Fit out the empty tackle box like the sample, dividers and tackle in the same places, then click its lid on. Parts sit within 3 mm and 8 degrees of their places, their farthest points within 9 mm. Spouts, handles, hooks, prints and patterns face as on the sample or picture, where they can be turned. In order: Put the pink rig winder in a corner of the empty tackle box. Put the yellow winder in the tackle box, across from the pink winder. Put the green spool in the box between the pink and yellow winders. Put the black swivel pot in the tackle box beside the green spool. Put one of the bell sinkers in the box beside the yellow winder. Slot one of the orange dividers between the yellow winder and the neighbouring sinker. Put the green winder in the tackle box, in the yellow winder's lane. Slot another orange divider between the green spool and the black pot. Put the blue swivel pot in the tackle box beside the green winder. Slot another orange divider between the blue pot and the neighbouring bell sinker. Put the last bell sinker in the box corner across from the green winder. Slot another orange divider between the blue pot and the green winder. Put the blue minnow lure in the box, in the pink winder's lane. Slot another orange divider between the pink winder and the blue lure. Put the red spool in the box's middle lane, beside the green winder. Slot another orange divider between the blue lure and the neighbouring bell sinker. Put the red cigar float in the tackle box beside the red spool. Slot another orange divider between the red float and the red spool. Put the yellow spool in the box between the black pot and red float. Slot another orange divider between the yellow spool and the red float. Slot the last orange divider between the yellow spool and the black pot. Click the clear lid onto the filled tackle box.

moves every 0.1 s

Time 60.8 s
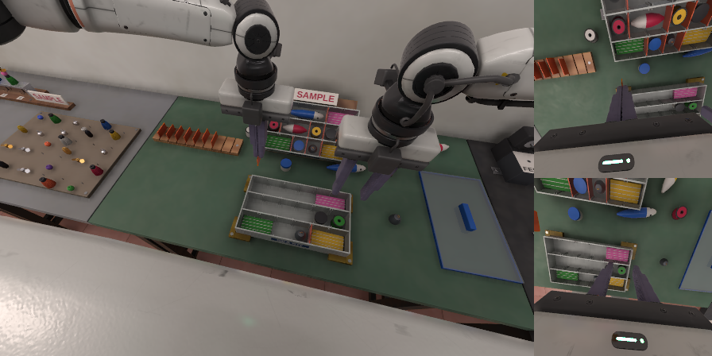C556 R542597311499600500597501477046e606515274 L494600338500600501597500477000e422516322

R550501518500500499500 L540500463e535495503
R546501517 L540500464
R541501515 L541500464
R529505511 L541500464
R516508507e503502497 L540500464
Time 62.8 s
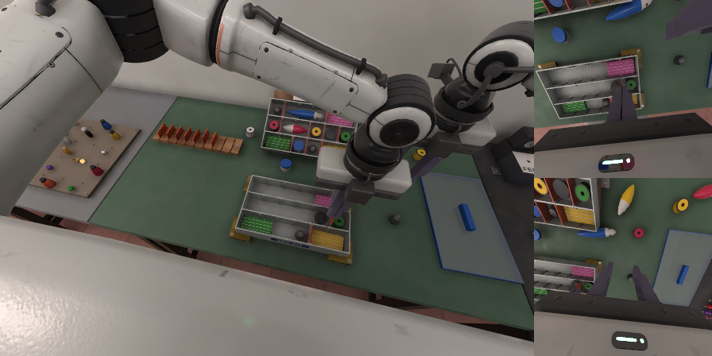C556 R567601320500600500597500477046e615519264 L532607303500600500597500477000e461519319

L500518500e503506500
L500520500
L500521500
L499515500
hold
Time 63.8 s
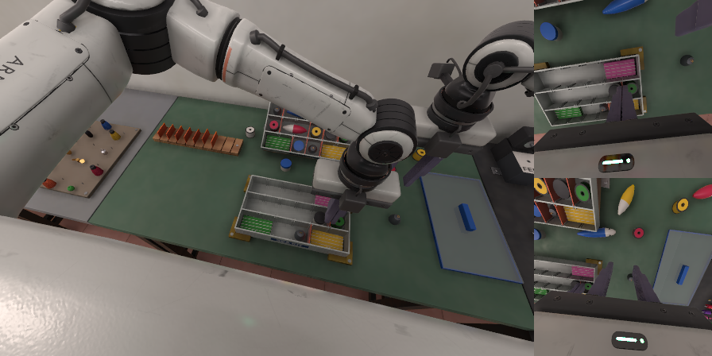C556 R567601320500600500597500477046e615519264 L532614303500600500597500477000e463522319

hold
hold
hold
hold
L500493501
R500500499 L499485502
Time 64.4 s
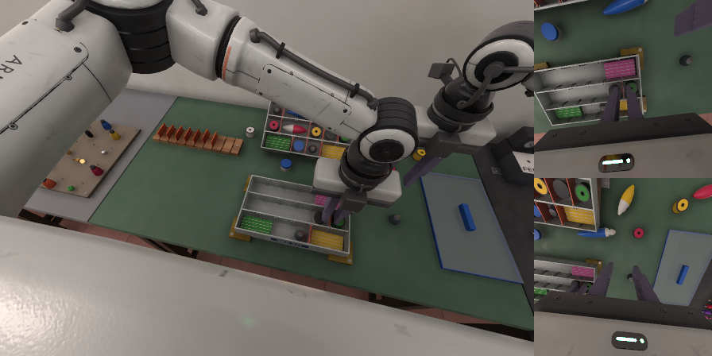C556 R567601320500600500597500477046e615519264 L532612303500600500597500477015e462521319

L492482506
L483483513500500500503
L472489523e468492507
R499500501 L464496530e461494507
R495500503500501500500 L461499533e459497506
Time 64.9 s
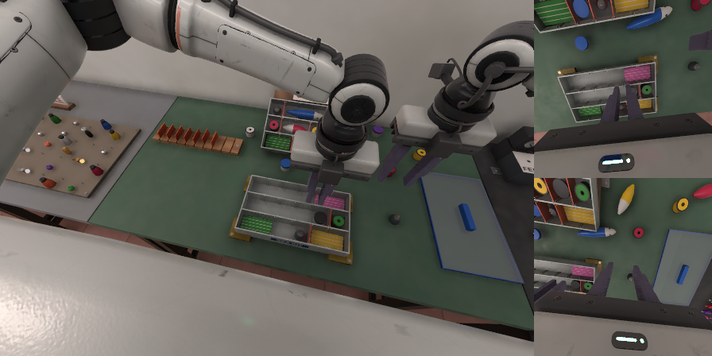C556 R567601320500600500597500477046e615519264 L520605313500600500597500477016e448517322

R488500505500502500500 L460500533e459500504
R476500509500503500500 L460501532e461500501
R465500514500504500500 L460501533
R458500516500505500500 L461500533
R456500517500506500500 L461500533
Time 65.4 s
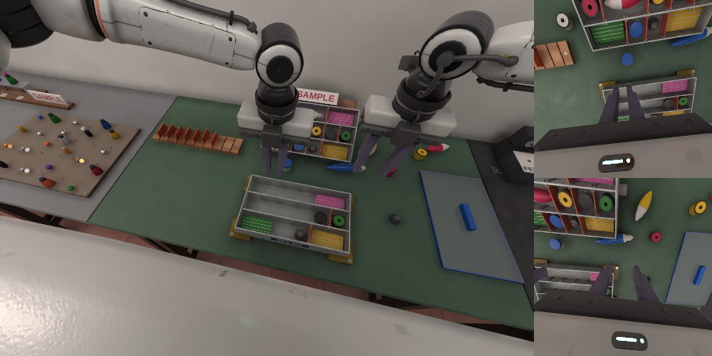C556 R554600325500600500596500471046e605518275 L500605329501600500597500477018e426517323

R456500518500506500500e464497528 L461500533
R455500518500506500500 L460500533
R455501518501505500500 L460500533e474502493
R455502518501505501500 L461500533e477503493
R456505518501506501500 L461500532e479504493
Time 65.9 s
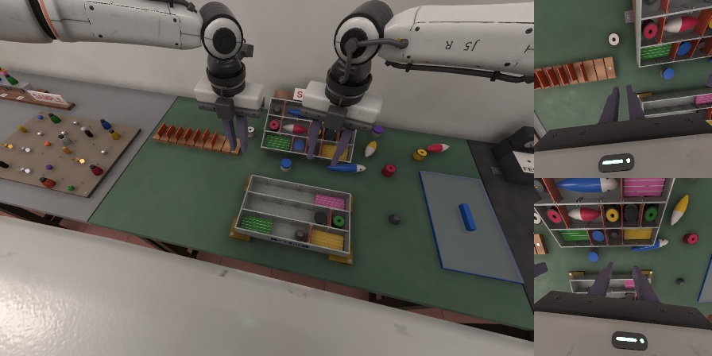C556 R527601337500600499592499460046e583519290 L476605350500600500597500477018e410520319

R458509517501506500500 L461501532e483504494
R465515514500504500500 L465501529e487503495
R474518511501503500500 L471501525e492503497
R485518506501502501500 L480505517
R494515503 L488508510
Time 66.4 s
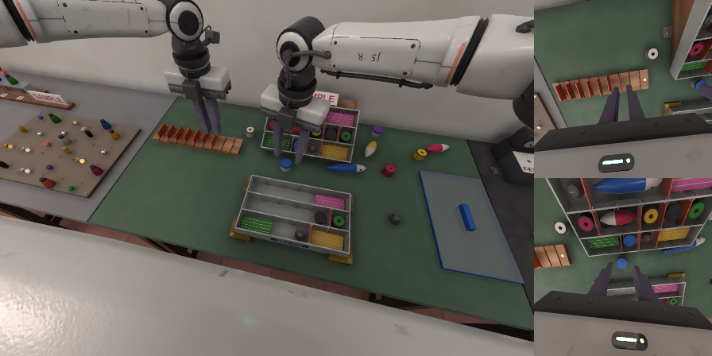C556 R510609343500600499588499453046e566526296 L459606364500600500597500477018e403522317

R499509501 L495506505
R500504500 L499503501
L501502500
L501501500
hold
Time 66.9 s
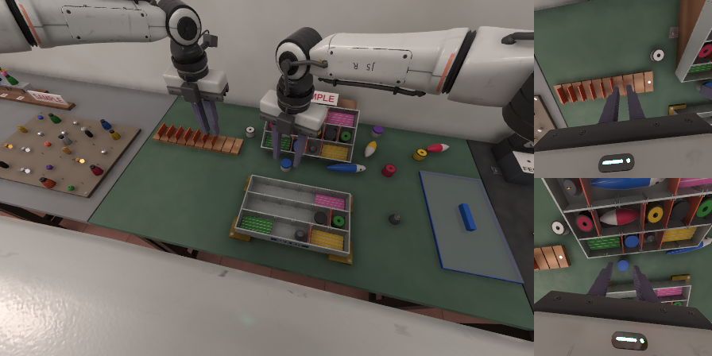C556 R509611344500600500588500453046e565527296 L458608366500600500597500477018e403523317

R500500500
R500501500
R501504501
R501506502500501499500
R500509501
R500510500
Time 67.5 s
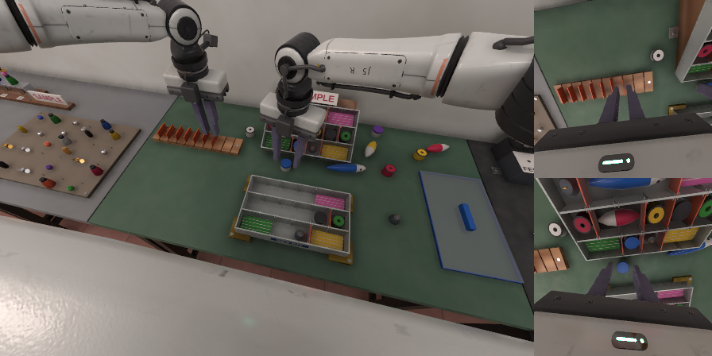C556 R509614344500600500588499452046e564529296 L458608366500600500597500477018e403523317

R500508500
R500505500
R500503500
hold
hold
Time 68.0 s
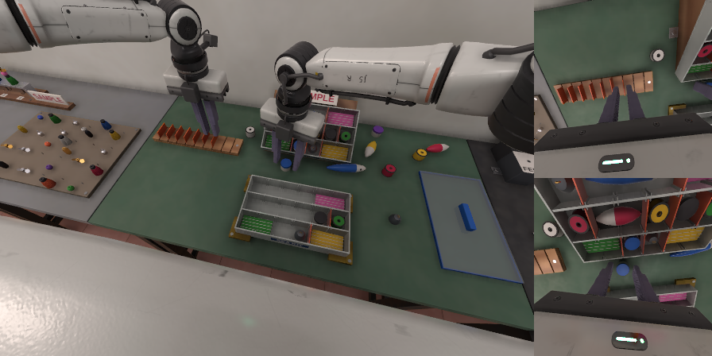C556 R510617344501600500588499452046e564530297 L458608366500600500597500477018e403523317

R500499500500500500481
hold
R500500500
hold
hold
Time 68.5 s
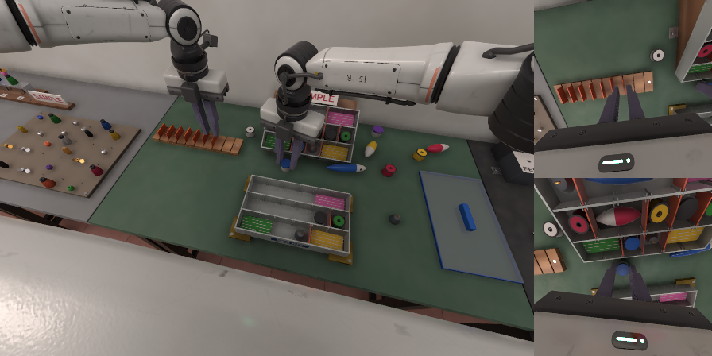C556 R510617344501600500588499452029e564530297 L458608366500600500597500477018e403523317

hold
R500500500500500500497
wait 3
R500494500
R500488499
R500481495500499500500
R499477488500497500500
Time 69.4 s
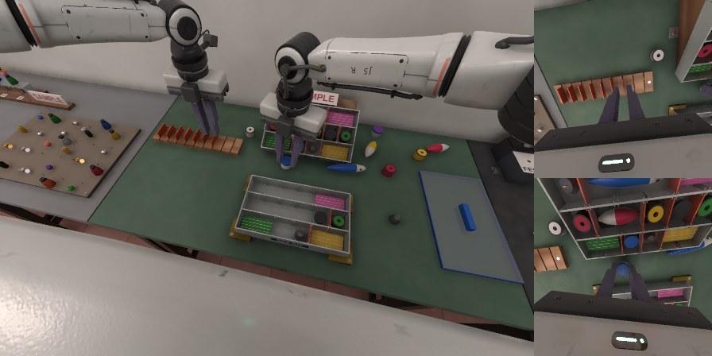C556 R509612343501600500588499453028e565527296 L458608366500600500597500477018e403523317

R498477474500496500500
R496481460500494500500
R496487453500493500500
R496493450499492500500e516485493
R495498449499492500500
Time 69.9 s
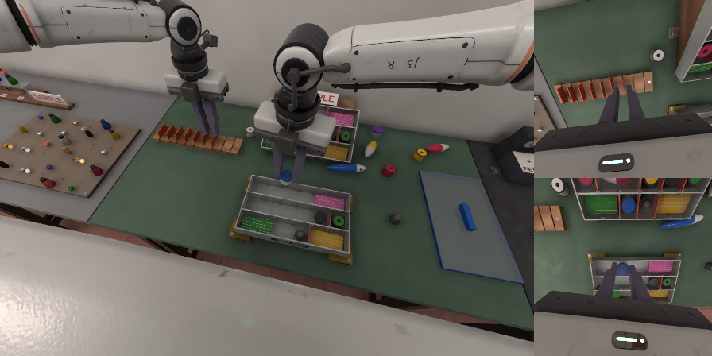C556 R507603322500600501593500464028e574518293 L458608366500600500597500477018e403523317

R495500449499492500500
R496501453499493500500
R497502461499494500500
R497505473499496500500
R498508485499498500500
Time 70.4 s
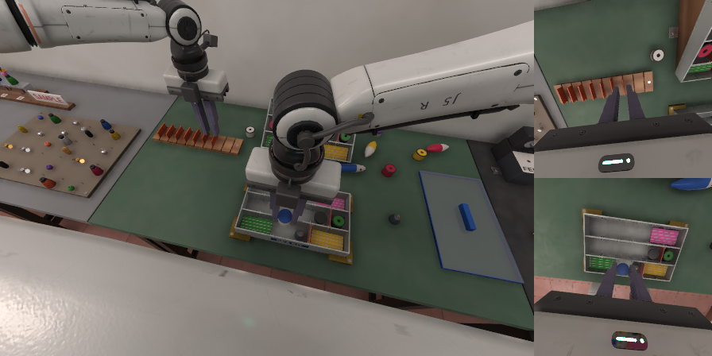C556 R505604299500600501597500475028e577515292 L458608366500600500597500477018e403523317

R499507493499499500500
R500504498
hold
hold
hold
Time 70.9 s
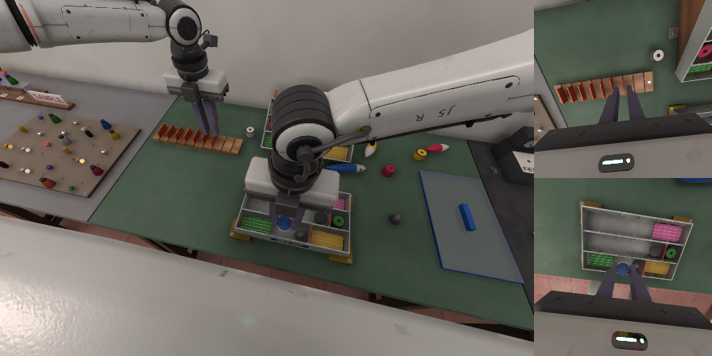C556 R505606297500600500597500476028e576516292 L458608366500600500597500477018e403523317

R499503500 L501503499
R499507500500499500500 L502506499500499500500
R499513500 L501509499
R500517500 L500510500
R500516500 L500508500
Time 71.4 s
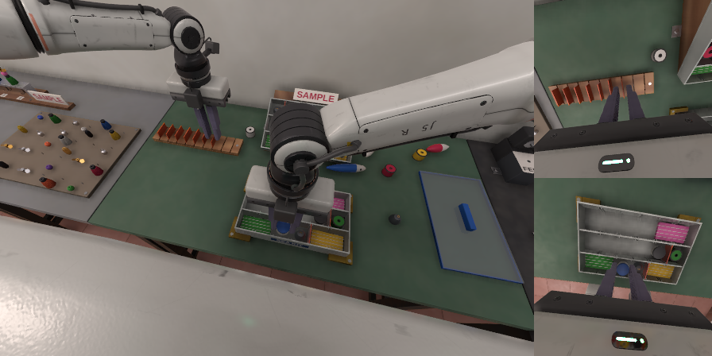C556 R505612297500600500597500477028e575519293 L458612365500600500597500478018e404525318

R500514500 L500505500
R500510500
R500504500e500498500 L500501500
R500501500
hold
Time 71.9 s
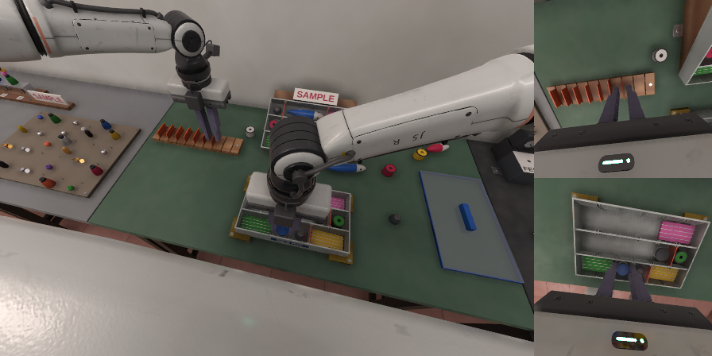C556 R505615297500600500597500477028e574521293 L458613365500600500597500478018e404525318

hold
R500500500500500500503 L500500500500500500483
hold
hold
hold
hold
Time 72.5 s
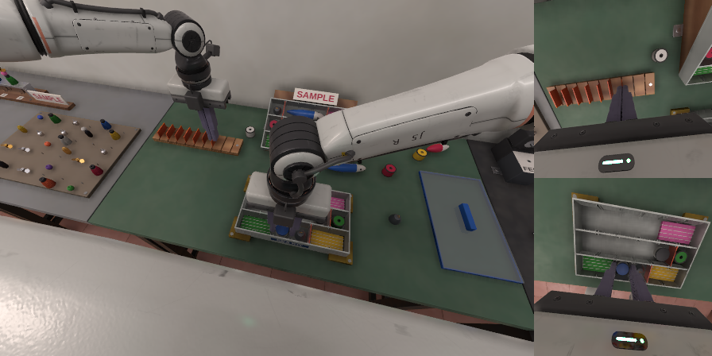C556 R505615297500600500597500477031e574521293 L458613365500600500597500478001e404525318

hold
R500497500 L500492500
R500493500 L501484499
R501487500 L505478493
R503484500500502500500 L511476486e497485496
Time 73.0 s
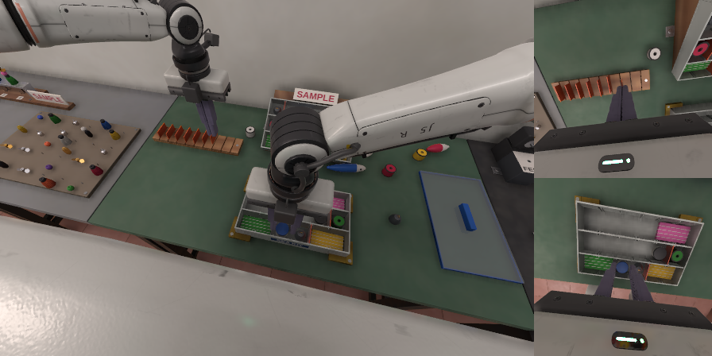C556 R505611297500600500597500476031e575519293 L460606363500600500597500478000e403523317

R516485501500508500500 L520479475e501485498
R532488503500515500510 L527486464e503488499
R544494505500521500500 L531493459e506491501
R550498506500524500500 L532498458e510493503
R552500505500525500500 L532500458e514494505
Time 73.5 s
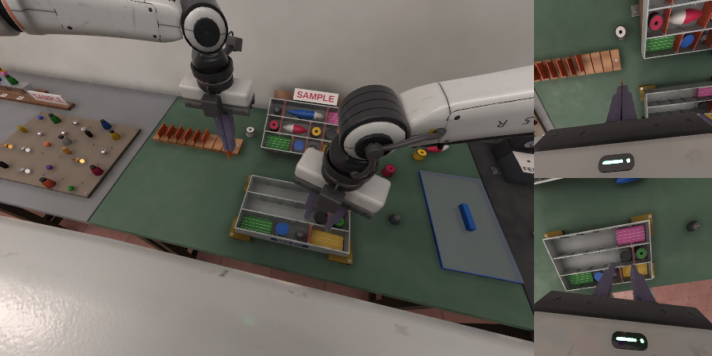C556 R526607300500600500583501444041e593515284 L475601342500600501597500478000e406516317

R553500505499525500500 L532500458e518495506
R553500505499524500500 L532500458e520494506
R553501505500524499500 L532500458e524495507
R552500506500525499500 L532500459e528495507
R551500506500525499500 L531500458e531495506
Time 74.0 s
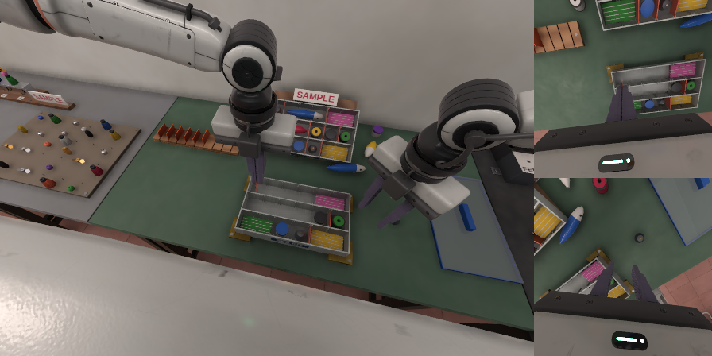C556 R556607302499600500547500412041e614516265 L493601319500600501597501478000e419513321

R547503505500522499500 L531500458e534495505
R540505504500519499500 L531500459499501499500e537496503
R527509503500513499500 L528501462
R515511502500507499500 L524502468
R505508501 L517505478
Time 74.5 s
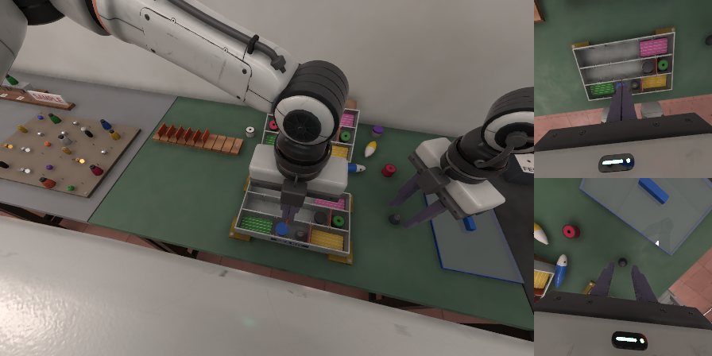C556 R571611304500600500522500403041e622519253 L508601298500600500597500477000e439511322

R501505501 L510508487
L505507495
R500500500500500500500 L501504499
hold
R499500500
